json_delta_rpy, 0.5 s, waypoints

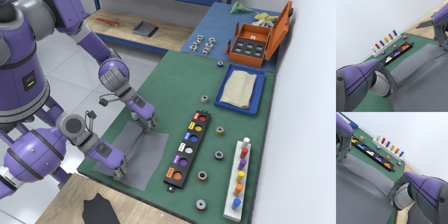R 425 -93 39, 3 0 -100, 100 1 3, 0, tips 16 43 122, 21 56 124, 4 57 124, -13 54 122. L 425 100 39, 3 0 -100, -100 -1 -3, 0, tips 16 -43 122, 21 -57 125, 4 -56 124, -13 -54 122. Base. Camera 736 -380 731, -28 62 -73, 91 40 0

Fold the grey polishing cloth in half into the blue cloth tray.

{"right": {"position": {"x": 0.8, "y": 0.5, "z": 8.6}, "rotation": {"roll": 0.2, "pitch": -0.5, "yaw": 0.0}, "thumb": {"thumb_x": 0.0, "thumb_y": 4.0, "thumb_z": -1.0}, "index": {"index_x": 0.0, "index_y": -3.5, "index_z": -1.0}, "middle": {"middle_x": 0.0, "middle_y": -0.6, "middle_z": 0.0}, "ring": {"ring_x": 0.0, "ring_y": -0.2, "ring_z": 0.0}}, "left": {"position": {"x": 0.4, "y": -0.5, "z": 8.1}, "thumb": {"thumb_x": 0.0, "thumb_y": -5.6, "thumb_z": -1.7}, "index": {"index_x": 0.2, "index_y": 6.1, "index_z": -1.5}, "middle": {"middle_x": 0.0, "middle_y": 1.7, "middle_z": -0.5}, "ring": {"ring_x": 0.0, "ring_y": 1.6, "ring_z": 0.0}}, "base": {"forward": 0.1, "left": 0.1, "turn_left": 0.0}}
